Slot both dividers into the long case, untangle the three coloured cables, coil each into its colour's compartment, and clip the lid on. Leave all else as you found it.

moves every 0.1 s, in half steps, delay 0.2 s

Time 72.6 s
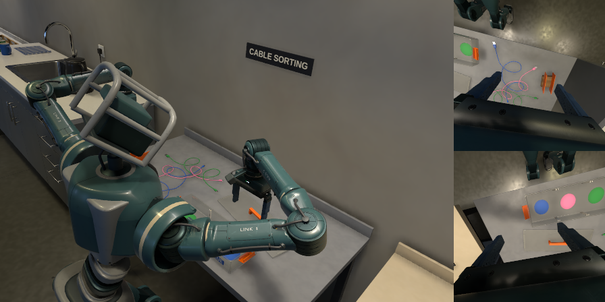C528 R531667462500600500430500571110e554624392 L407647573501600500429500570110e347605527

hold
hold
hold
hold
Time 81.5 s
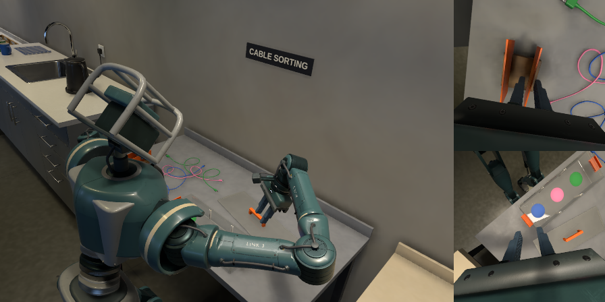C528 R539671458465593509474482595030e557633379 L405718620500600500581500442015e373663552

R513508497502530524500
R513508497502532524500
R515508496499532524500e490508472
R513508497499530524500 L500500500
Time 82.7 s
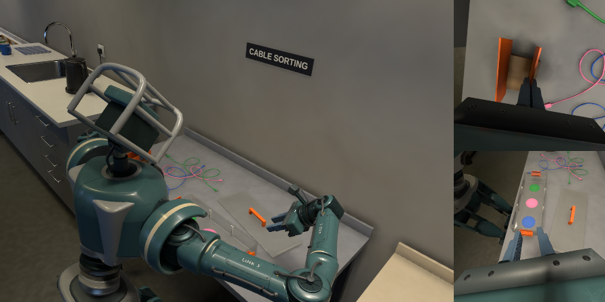C528 R548676455439566544550488586030e551641363 L406719620500600500581500442002e373663552

R514506498500526518500
R510504499500518513500
R506502501501510507500
hold
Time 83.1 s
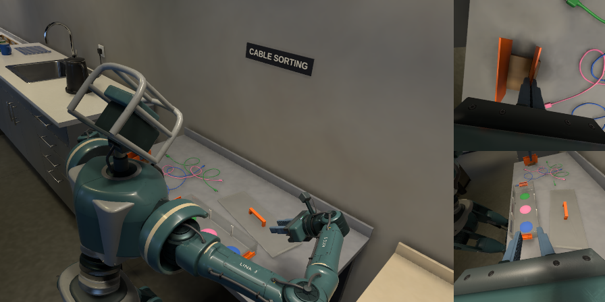C528 R551677455440556557568498573030e548643358 L406719620500600500581500442002e373663552

hold
L500480500
L500456500
L500426500
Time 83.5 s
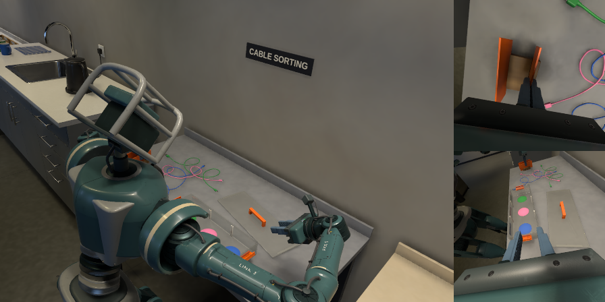C528 R552678455441554560571500570030e547643357 L406719620500600500581500442002e373663552

L500410497
L508412488
L519426473
L537452451500502500500
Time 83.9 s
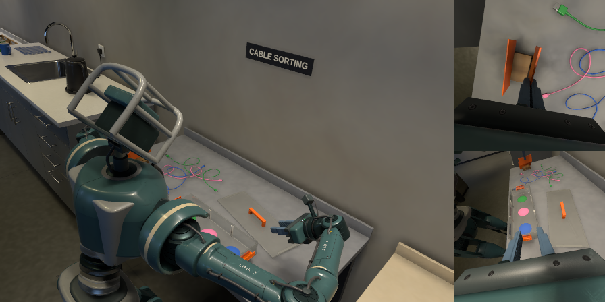C528 R552678455441554560571500570030e547643357 L406706620500600500581500442002e372659552

L551478434
L563496419499504498500
L566502414500504497500
L566502411500504497500
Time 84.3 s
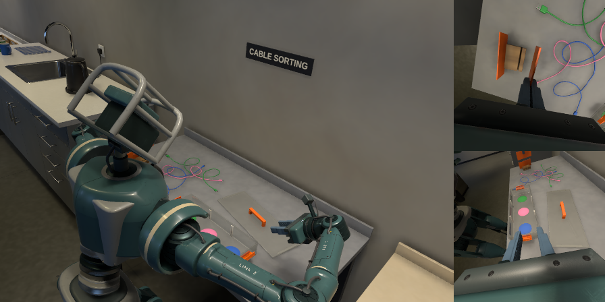C528 R552678455441554560571500570030e547643357 L413694610500600501581501441002e369656551

L568502410
L569504411499502498500
L569504411499504498500
L569504411500504497500
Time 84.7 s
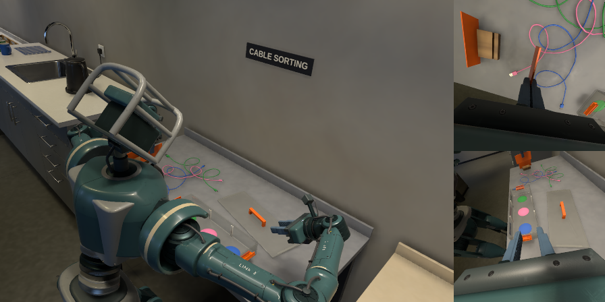C528 R552678455441554560571500570030e547643357 L427694592501600502579501439002e366656550

L567502412500504497500
L567502412e541516515
L566502414500504500500e547506518
L568502410502504499500e552506519
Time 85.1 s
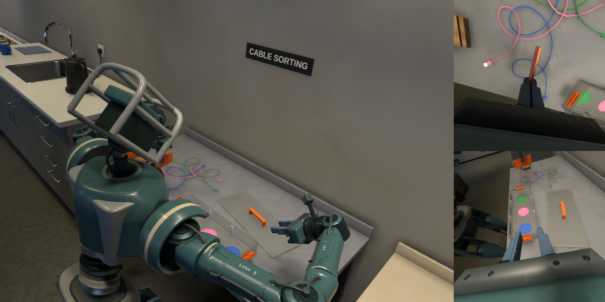C528 R552678455441554560571500570030e547643357 L441695573502600503578500437002e371660551

L568502410500504497500e558500519
L567502412e564494520
L566502414500502497500e572490518
L566502414500504497500e582488514
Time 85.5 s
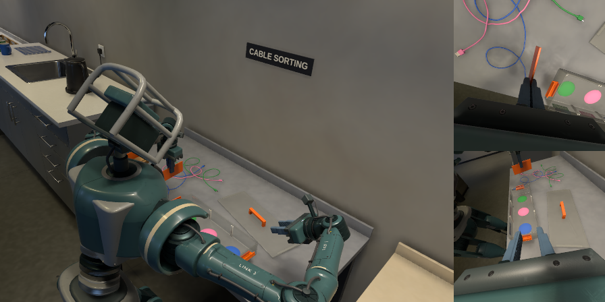C528 R552678455441554560571500570030e547643357 L455695554503600504576501435002e382661555

L566500411e588486512
L567500412500504500500e596478509
L567502412502504499500e598482502
L567502412500504497500e603478492
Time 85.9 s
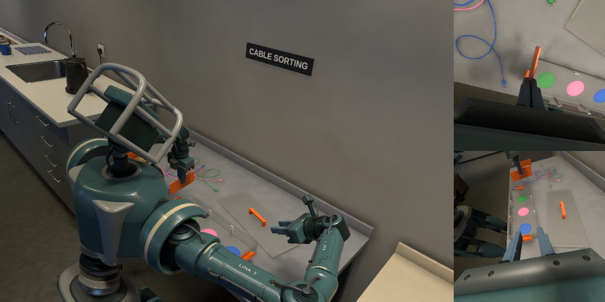C528 R552678455441554560571500570030e547643357 L469696536504600505575500434002e399659558

L566502414e604478484
L566500414502504499500e603490477
L567500412e607496466
L567502412500504497500
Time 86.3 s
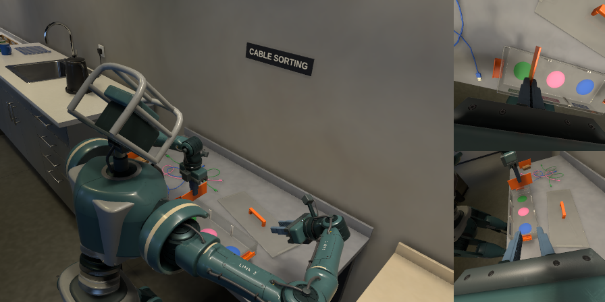C528 R552678455441554560571500570030e547643357 L484696518505600505573500432002e420654557

L566502414
L565500412500504497500e591474447
Re498496501 L564502415502504499500e586470441
L553506430e566484448
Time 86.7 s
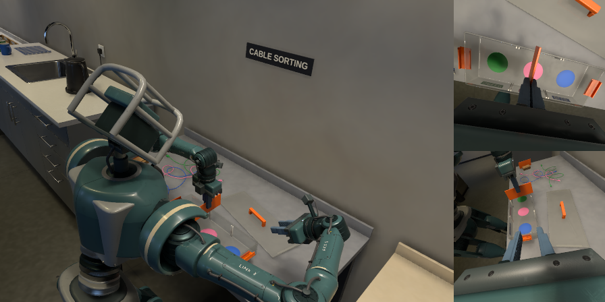C528 R552678455441554560571500570030e547644357 L498696499506600506571500430002e443654548

L542514444e550504453
L526522468500502497500e527512473
L511528485
L503518497
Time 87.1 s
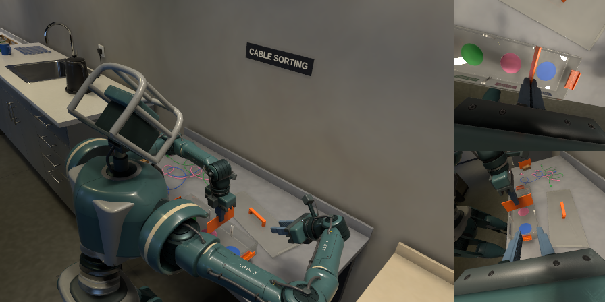C528 R552678455441554560571500570030e547643357 L509698484506600507570501429002e458650537

hold
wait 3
L498502501
L497506505
L495508507
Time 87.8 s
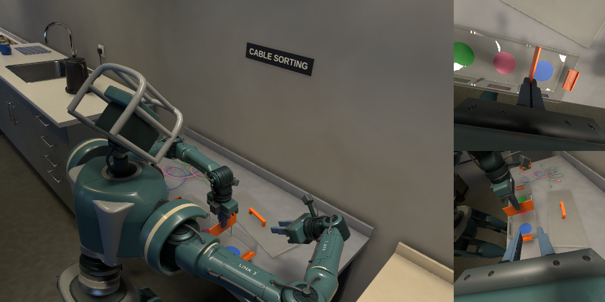C528 R552678455441554560571500570030e547643357 L511701482507599507569500428002e459652535

L494508508
L494508508
L495506507
L495506507
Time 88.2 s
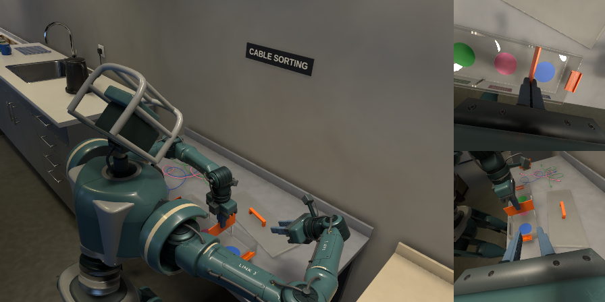C528 R552678455441554560571500570030e547643357 L510703483507599507569500428002e458653537

L495508507500498500500
L494508505
L496506501498500501500
L497506500495500504500
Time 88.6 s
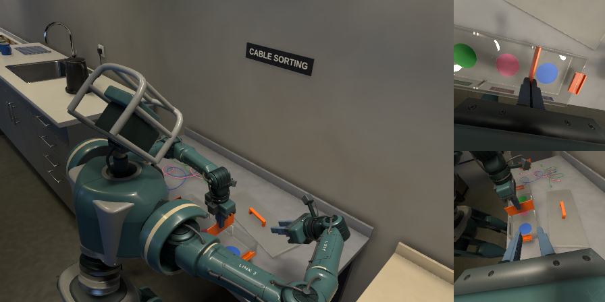C528 R552678455441554560571500570030e547643357 L509704484507599507570500428002e456654538

L499506498495500507500
L500508500494500508500
L501508502491500508500
L503510503492500506500
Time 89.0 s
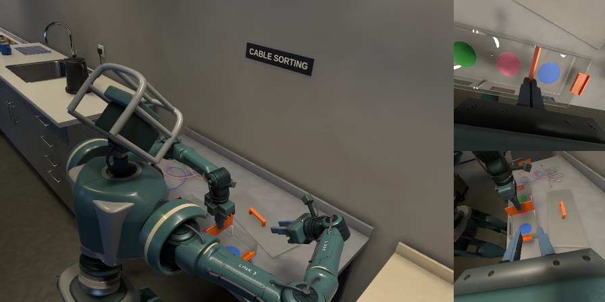C528 R552678455441554560571500570030e547643357 L508706485505600505570500429002e456655538

L503510503
L503512503
L501512502
L501508502
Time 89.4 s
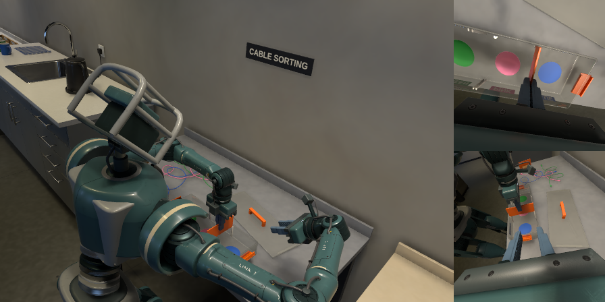C528 R552678455441554560571500570030e547643357 L509708485500600500570500428002e455657538

hold
hold
L500514500
L500528500
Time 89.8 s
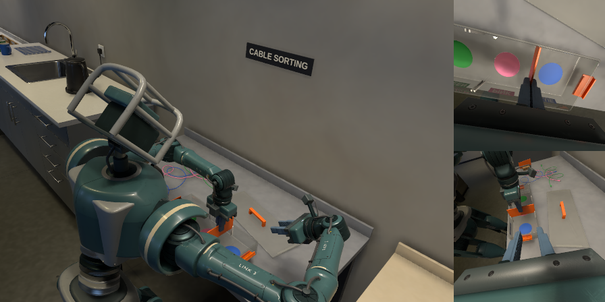C528 R552678455441554560571500570030e547643357 L509710485500600500570500428002e455657538

L500538500
L500540500
L500536500
L500528500
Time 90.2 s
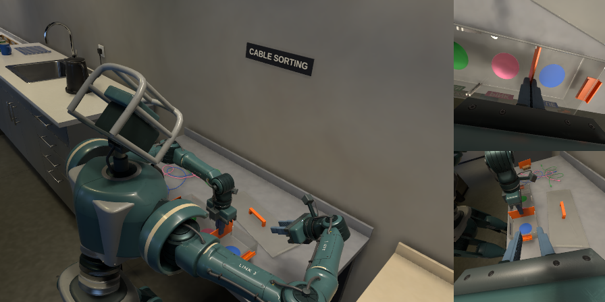C528 R552678455441554560571500570030e547643357 L509715485500600500570500428002e455660538

L501514502
hold
L500508500
hold
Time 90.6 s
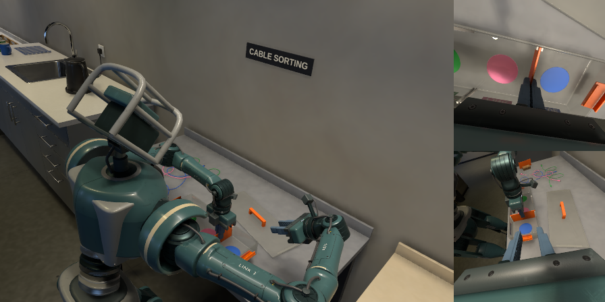C528 R552677455441554560571500570030e547643357 L509719485500600500570500428002e455662537

L500500500
hold
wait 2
L500500500500500500520
hold
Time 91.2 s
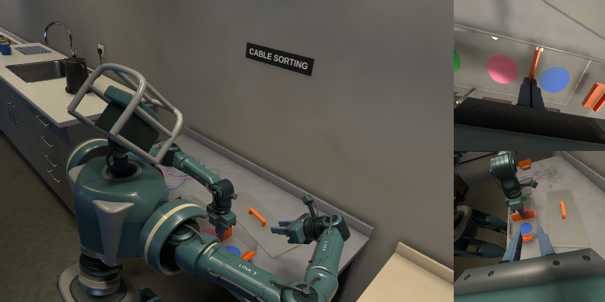C528 R552678455441554560571500570030e547643357 L509719485500600500570500428002e455662537

hold
hold
hold
L500486500
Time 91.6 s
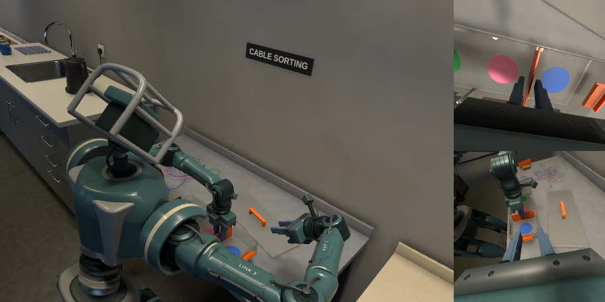C528 R552678455441554560571500570030e547643357 L509719485500600500570500428022e455662537

L500468500
L497444505
L492428512500500500503
L478436529500498500500
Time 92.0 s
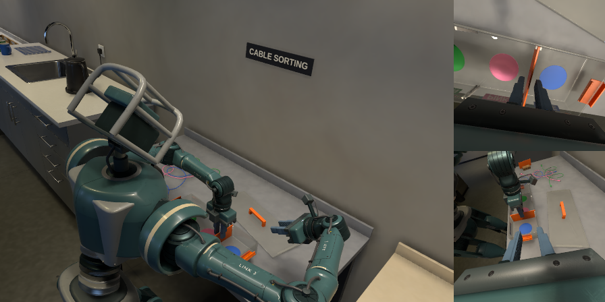C528 R552678455441554560571500570030e547643357 L509715485500600500570500428022e455661538

L463458549500498500503
R500500500 L447480570503498500500
L438492585504498499503
L432498590503496497500
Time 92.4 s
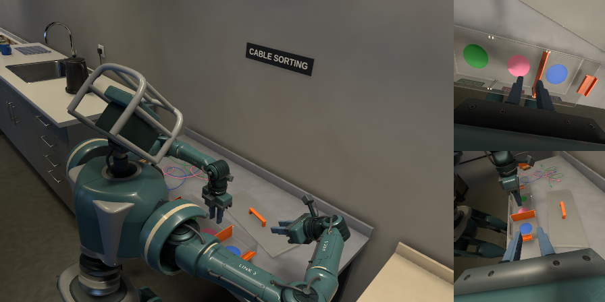C528 R552678455441554560571500570030e547643357 L503703493501600500571500429026e450655543

L431498592503496497500
L432500590
L434500592503496500505
L432500590503496497500
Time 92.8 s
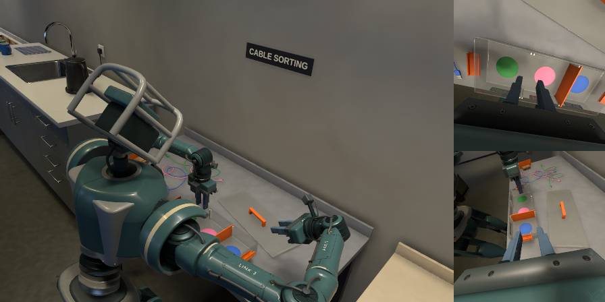C528 R552678455441554560571500570030e547643357 L489702512503600503572500431029e430653555

L431500592503496497503
L431498592504498499500
L432498590504498499500
L434498592503496497500
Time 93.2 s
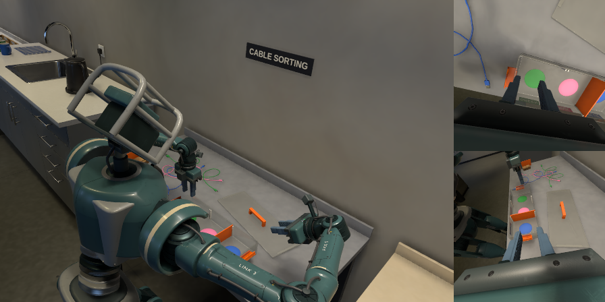C528 R552678455441554560571500570030e547643357 L474702532504600505574500433037e406652560

L434500592503496497505
L432500590
L432498590504496499500
L432498590
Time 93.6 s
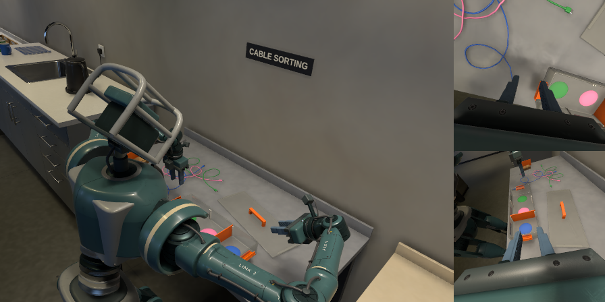C528 R552678455441554560571500570030e547643357 L460702551506600507575500434042e384650558

L434498592503496497505
L432498593503496497500
L432498593503498497500
L432500590504498499500
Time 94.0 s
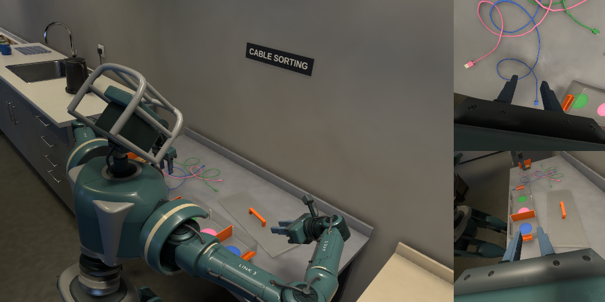C528 R552678455441554560571500570030e547643357 L445702571507599509577500436047e369648552

L432498590504496499505
L432498593503496497500
L432498593503496497500
L432500590504496499500
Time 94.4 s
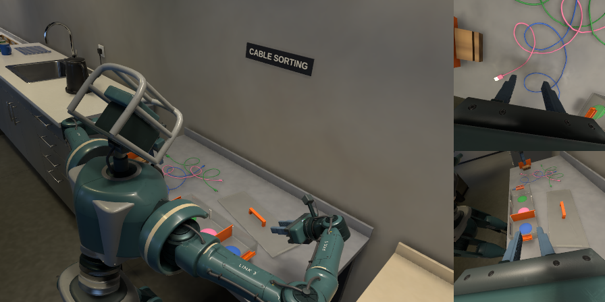C528 R552678455441554560571500570030e547643357 L431701590508599511578500438052e361647548

L432498590506498498505
L432498593506498498500e506496508
L434498592503496497500e517498511
L437498589503496497500e525498518
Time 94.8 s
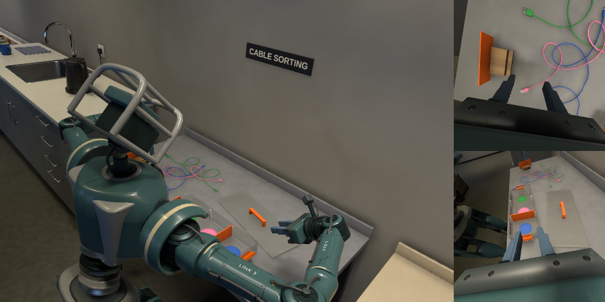C528 R552678455441554560571500570030e547643357 L416701610510599513580500440057e359646547

L439500583504498499503e532502520
L451498567
L468498545503498500500
L485498526
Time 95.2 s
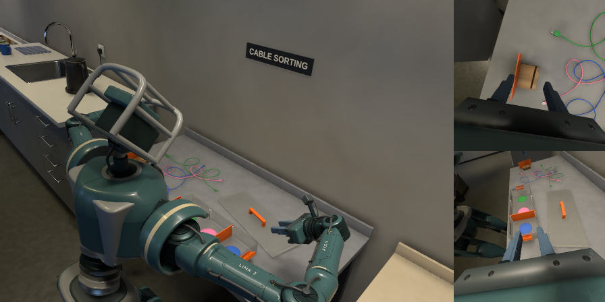C528 R552678455441554560571500570030e547643357 L402701628511598515581500441060e364646550

hold
hold
hold
hold
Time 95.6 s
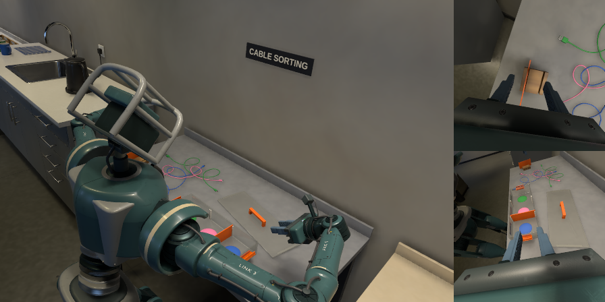C528 R552678455441554560571500570030e547643357 L399701632511598516581500442060e368647552

L495508497495500504460
L489520491488500507460
L486536486483500511463
L484546484480500514500
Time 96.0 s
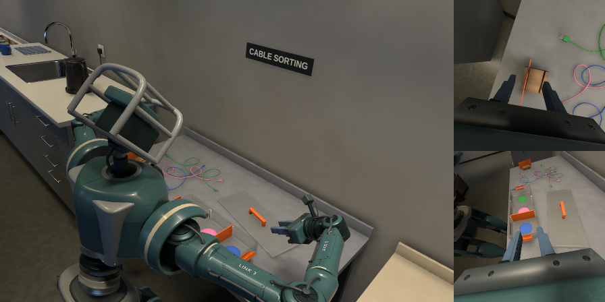C528 R552678455441554560571500570030e547643357 L398702632510599514581500442051e369647552

L486556486483500514500
L491558489489500509500
L495552494495500504500
L497538497
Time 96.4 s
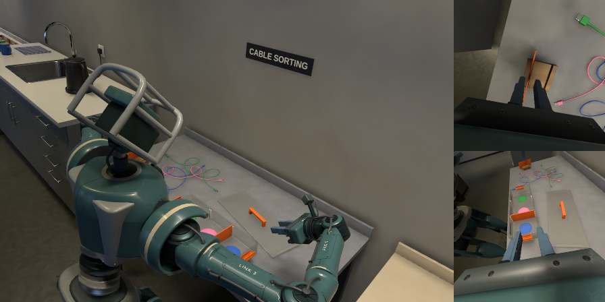C528 R552678455441554560571500570030e547643357 L396712629500600502581501442018e375649555

L500520500
hold
hold
L500500500500500500482
